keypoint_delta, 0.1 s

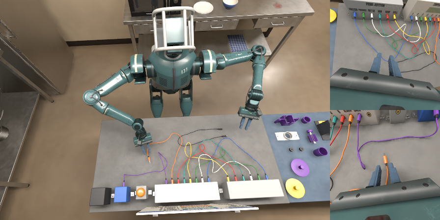R -144 1099 250, 19 77 -61, -95 0 -30, 22. L 460 978 368, -16 76 -64, -97 -1 23, 22. Base. Camera 1159, -2 89 45, 100 2 0

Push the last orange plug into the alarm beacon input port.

R505516479500500501500500501 L500500500 B500500500
